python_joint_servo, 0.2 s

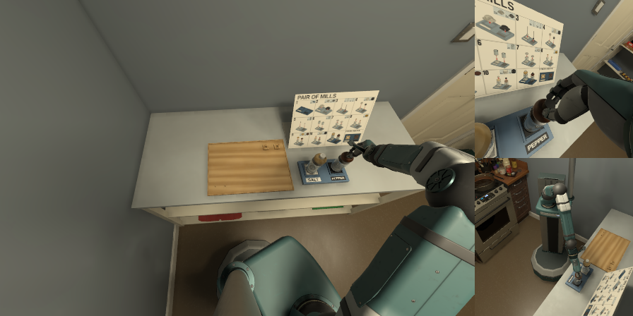R joints -29 47 95 -1 20, 614 338 183, -4 22 -98, 97 22 1, 19, tips 15 28 124, 24 62 125, 7 62 125. Torso joints 772. Base. Head 62 62. Camera -29 230 885, 22 42 -88, 88 -47 0
arm.servo_j([-0.508, 0.823, 1.658, -0.025, 0.357])
arm.gripper.move(0.019)
arm.move_thumb(0.015, 0.028, 0.124)
arm.move_index(0.024, 0.062, 0.125)
arm.move_middle(0.007, 0.062, 0.125)
torso.move(0.772)
base.move(0.000, 0.000, 0.000)
head.move(1.083, 1.081)

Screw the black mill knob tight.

arm.servo_j([-0.497, 0.816, 1.743, -0.178, 0.642])
arm.gripper.move(0.004)
arm.move_thumb(0.016, 0.034, 0.123)
arm.move_index(0.023, 0.059, 0.125)
arm.move_middle(0.007, 0.060, 0.124)
